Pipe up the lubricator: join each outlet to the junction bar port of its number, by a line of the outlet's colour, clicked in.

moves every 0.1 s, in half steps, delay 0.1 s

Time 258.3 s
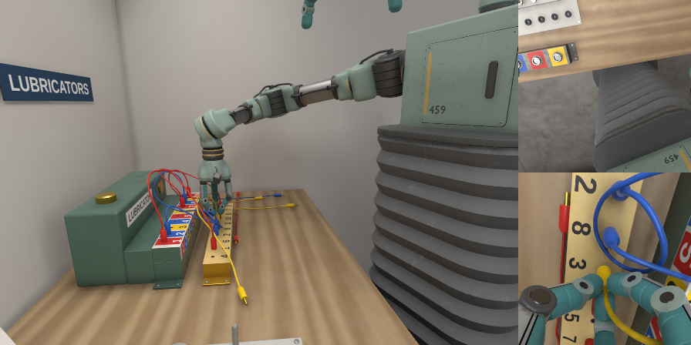C513 R473572451500600500405500530005t500490648i510505648m492505648e521498500 L534464369500600500461500592142t500582647i571459647m429459647e574424314

R506502497
R506508497
R506516499
R506524499
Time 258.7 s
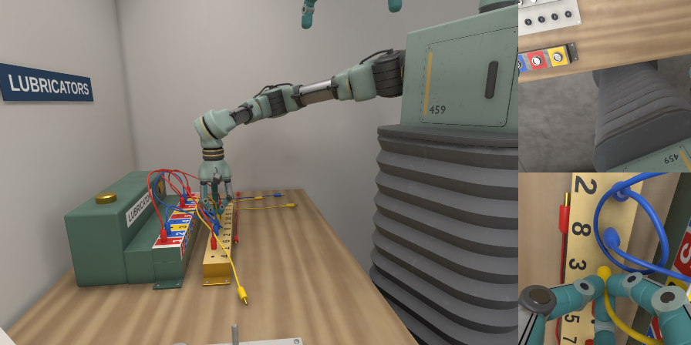C513 R473573451500600500405500530003t500491646i509505647m492505647e521498500 L534464369500600500461500592142t500582647i571459647m429459647e574424314

R506530501
R506534501
R504534501
R504530501
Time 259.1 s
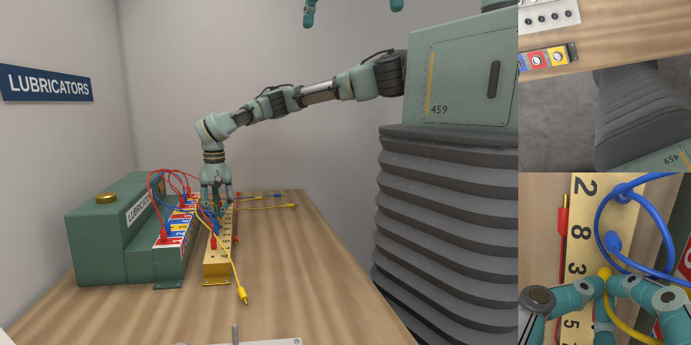C513 R473574451499600500405499530003t500491646i509505647m492504646e521499500 L535464369500600500461500592142t500582647i571459647m429459647e573424314

R504526501
R504516501
R504506501
R504498501
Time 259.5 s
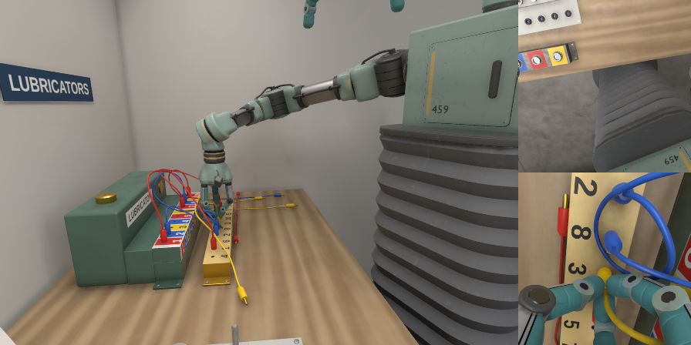C513 R473574451499600500405499530003t500491646i509505646m492505646e521499500 L534464369500600500461500592142t500582647i571459647m429459647e573424314

R504492501
R504492499
R504492499
hold
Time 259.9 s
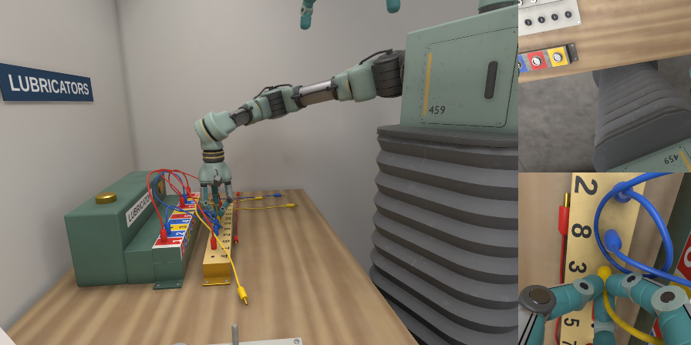C513 R473574451500600500405500530003t500491647i509505647m492504647e521499500 L534464369500600500461500592142t500582647i571459647m429459647e573424314

hold
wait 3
R504494499
R504492499
hold
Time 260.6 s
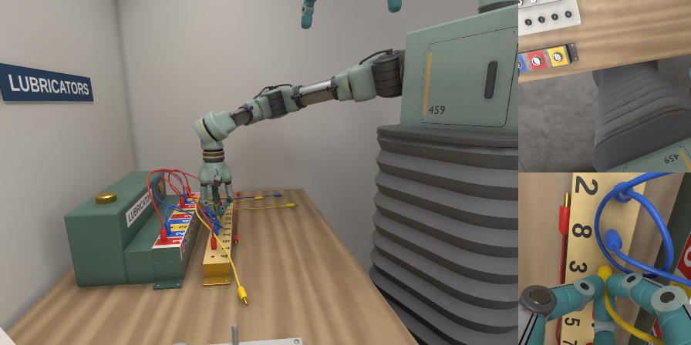C513 R473574451500600500405500530002t500491647i509505647m493504647e521499500 L534464369500600500461500592142t500582647i571459647m429459647e574424314

hold
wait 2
Rt500504498i493496496m506497497
Rt500497499i501501498m498501498
Rt500489500i508505500m491505500
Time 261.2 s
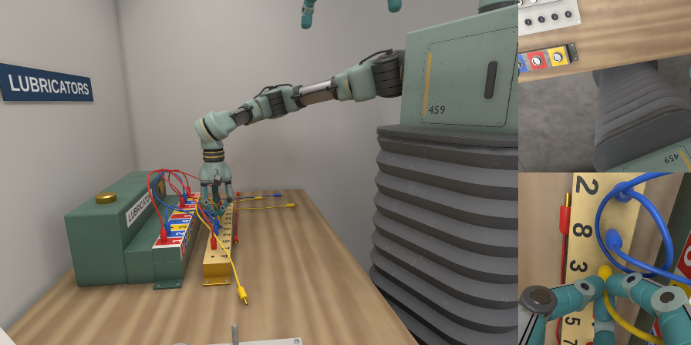C513 R473573451500600500405500530002t500491647i509505647m493504647e521498500 L534464369500600500461500592142t500582647i571459647m429459647e574424314

Rt500487500i510506500m488507500
Ri511506501
Ri508505500
Ri506504500m495503501
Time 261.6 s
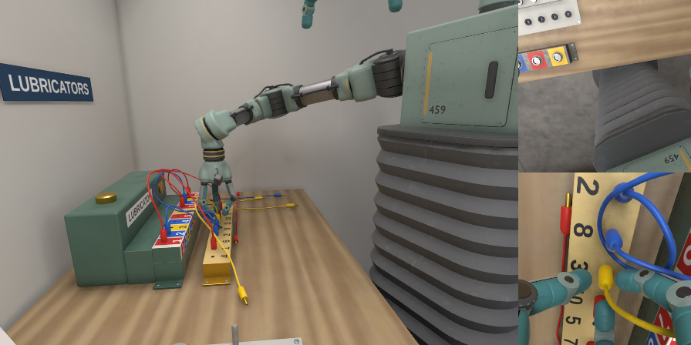C513 R473573451500600500405500530027t500478646i519511647m483510646e521498500 L534464369500600500461500592142t500582647i571459647m429459647e574424314

hold
Rm496502501
R502494500i500501500
R506480499i499500500m497502501
R510460501i499499500
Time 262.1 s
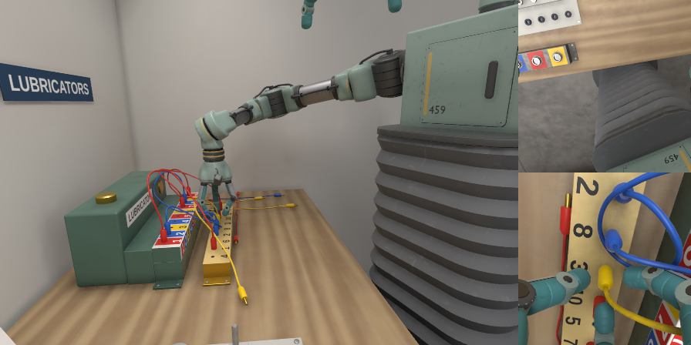C513 R473573451500600500405500530031t500478646i522513646m481511646e521498500 L534464369500600500461500592142t500582647i571459647m429459647e574424314

R522434497499504496500i498499500
R538412495497510490500i498499500m499500500
R559396487494518485500m501499499
R577386487493524479500i499499500m502499499
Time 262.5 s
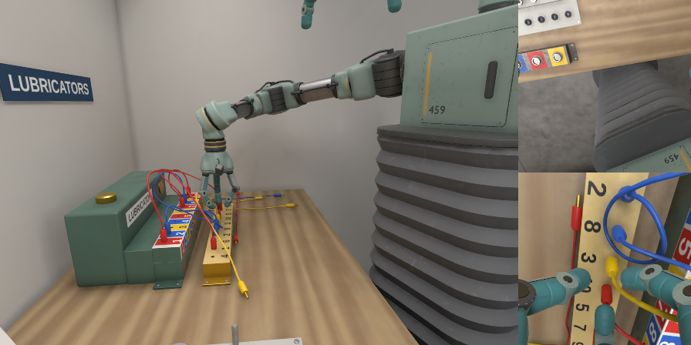C513 R476565451502600500405502532031t500478646i520512646m479512647e522494502 L534464369500600500461500592142t500582647i571459647m429459647e574424314

R587384475490530475500m502499500
R590384463488534471500
R575398433484538470500
R554420401481538468500
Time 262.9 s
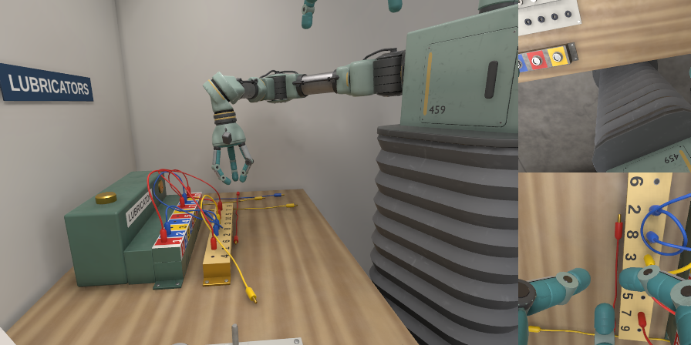C513 R489546447513599492413515546029t500478646i520511646m481511647e525486507 L534464369500600500461500592142t500582647i571459647m429459647e574424314

R524450373479540469500
R496478359479540469500
R479508356476542471500
R471534359474540473500
